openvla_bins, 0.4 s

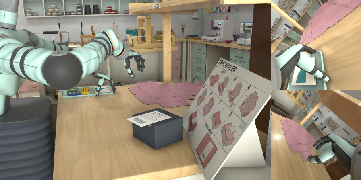R 3 -72 1021, 27 82 51, 60 -56 58, 33, tips 13 17 104, 18 62 105, 3 62 105. L -149 11 1337, 4 96 26, -81 19 -55, 81, tips 13 11 103, 18 -88 104, 4 -90 105. Base. Camera 1142, -3 -97 -26

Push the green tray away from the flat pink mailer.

128 128 128 128 128 128 103 128 128 128 128 128 128 128 128 128 122 128 131 129 126 128 255 128 128 128 128 128 128 128 128 129 128 128 128
